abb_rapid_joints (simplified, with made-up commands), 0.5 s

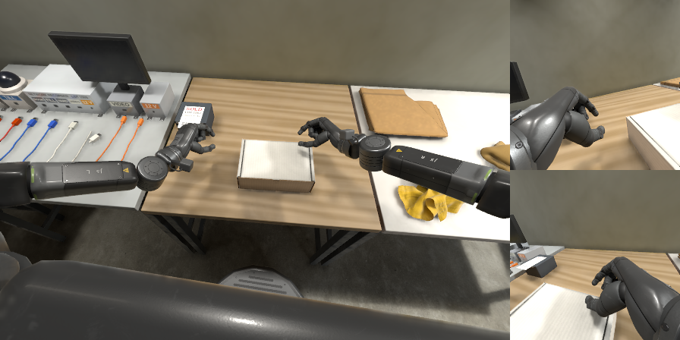R joints 65 44 -96 88 -22 -4 146, 544 -72 921, 8 75 -66, 97 10 23, 12, tips 15 27 124, 16 65 125, 6 43 74, -10 40 66, -21 39 59. L joints 55 64 -97 110 -47 -38 149, 492 210 924, 53 -48 -70, -83 -14 -54, 12, tips 15 -27 124, 16 -63 125, 6 -43 74, -10 -40 66, -21 -39 59. Torso joints 369. Base. Head 8 57. Camera 64 11 1448, 54 8 -84, 14 -99 0
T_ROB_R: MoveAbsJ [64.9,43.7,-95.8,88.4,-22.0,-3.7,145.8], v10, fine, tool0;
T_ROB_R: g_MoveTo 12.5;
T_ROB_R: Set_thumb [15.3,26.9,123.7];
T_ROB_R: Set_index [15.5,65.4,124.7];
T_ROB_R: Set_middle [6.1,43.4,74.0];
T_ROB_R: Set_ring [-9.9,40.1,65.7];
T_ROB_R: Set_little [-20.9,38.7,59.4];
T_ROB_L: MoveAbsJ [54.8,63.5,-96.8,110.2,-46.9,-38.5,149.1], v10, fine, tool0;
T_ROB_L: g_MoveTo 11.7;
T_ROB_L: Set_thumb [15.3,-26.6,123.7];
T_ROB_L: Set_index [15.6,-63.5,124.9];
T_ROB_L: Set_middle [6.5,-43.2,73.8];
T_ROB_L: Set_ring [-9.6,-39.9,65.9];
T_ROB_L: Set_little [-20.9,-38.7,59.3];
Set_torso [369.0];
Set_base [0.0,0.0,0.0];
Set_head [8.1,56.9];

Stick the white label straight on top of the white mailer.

T_ROB_R: MoveAbsJ [65.3,42.9,-95.7,86.5,-22.6,-2.2,145.3], v20, fine, tool0;
T_ROB_R: g_MoveTo 16.3;
T_ROB_R: Set_thumb [14.9,24.8,124.4];
T_ROB_R: Set_index [15.2,68.4,125.4];
T_ROB_R: Set_middle [5.7,43.4,74.3];
T_ROB_R: Set_ring [-9.8,40.5,66.1];
T_ROB_R: Set_little [-20.9,39.3,59.7];
T_ROB_L: MoveAbsJ [50.1,61.1,-95.5,93.9,-65.4,-47.1,153.9], v300, fine, tool0;
T_ROB_L: g_MoveTo 10.6;
T_ROB_L: Set_thumb [15.1,-29.2,124.2];
T_ROB_L: Set_index [14.7,-65.5,125.2];
T_ROB_L: Set_middle [6.5,-43.2,74.7];
T_ROB_L: Set_ring [-9.6,-40.9,65.9];
T_ROB_L: Set_little [-21.0,-38.8,60.2];
Set_head [8.3,56.8];
